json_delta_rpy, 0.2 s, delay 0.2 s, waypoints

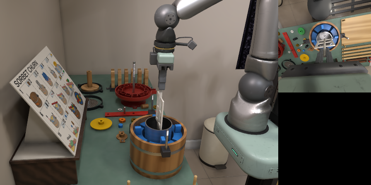R 404 13 325, 0 0 -100, 9 100 0, 9. Base. Camera 596 734 632, -14 -90 -41, -99 14 3

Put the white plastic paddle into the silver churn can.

{"arm": {"position": {"x": -0.5, "y": 0.0, "z": -70.9}, "rotation": {"roll": 0.0, "pitch": 0.2, "yaw": 4.2}, "grip": 0.00}, "base": {"forward": 0.1, "left": 0.5, "turn_left": 0.0}}
